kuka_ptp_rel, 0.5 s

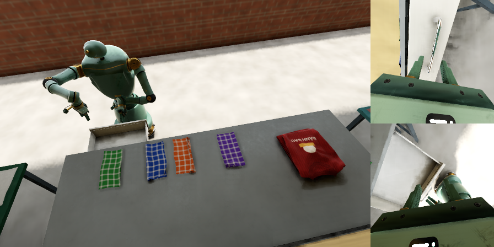R joints 126 20 -101 76 -114 121 52, 588 -132 969, -5 -12 -99, -64 -76 12, 55. L joints 59 22 -105 119 16 -130 56, 452 53 719, 93 1 -36, -36 1 -93, 43. Torso joints 184. Base. Camera 1550 529 1955, -62 5 -78, 13 99 -4

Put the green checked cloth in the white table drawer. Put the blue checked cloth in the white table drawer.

R: PTP_REL {A1 -0.92, A2 -0.45, A3 2.18, A4 0.46, A5 -0.96, A6 0.32, A7 11.81}
L: PTP_REL {A1 3.48, A2 8.41, A3 13.74, A4 13.72, A5 26.79, A6 -0.67, A7 -7.37}
L: GRIP(45.7)
